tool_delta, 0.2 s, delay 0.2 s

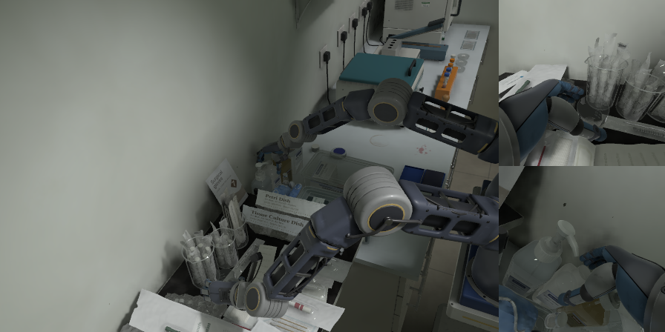R -43 956 1204, -17 98 -3, -79 -12 60, 71, tips 13 -2 104, 18 81 106, 3 81 105, -10 82 102. L -171 901 677, -4 67 74, 100 0 6, 74, tips 13 4 104, 18 -83 106, 3 -83 105, -10 -83 102. Camera 1791, -7 62 78, 99 12 0

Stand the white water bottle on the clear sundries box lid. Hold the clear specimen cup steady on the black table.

R496497527500500500501t500499501i500500500m500500500r500500500 L497500517500500500499t500500501i500500500m500500500r500500500
